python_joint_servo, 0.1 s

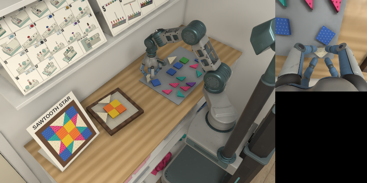R joints 42 -47 34 98 0 49 -45, 597 -80 57, 0 0 -100, 65 76 0, 41, tips 0 -30 158, 30 0 157, 0 30 158, -30 0 158. Torso joints 530. Base. Camera -102 852 1229, 43 -49 -76, -76 -65 -1
arm.servo_j([0.739, -0.812, 0.589, 1.702, -0.006, 0.849, -0.788])
arm.gripper.move(0.041)
arm.move_thumb(0.000, -0.030, 0.158)
arm.move_index(0.030, 0.000, 0.157)
arm.move_middle(0.000, 0.030, 0.158)
arm.move_ring(-0.030, 0.000, 0.158)
torso.move(0.530)
base.move(0.000, 0.000, 0.000)

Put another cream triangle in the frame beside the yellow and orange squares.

arm.servo_j([0.749, -0.826, 0.599, 1.696, -0.004, 0.845, -0.787])
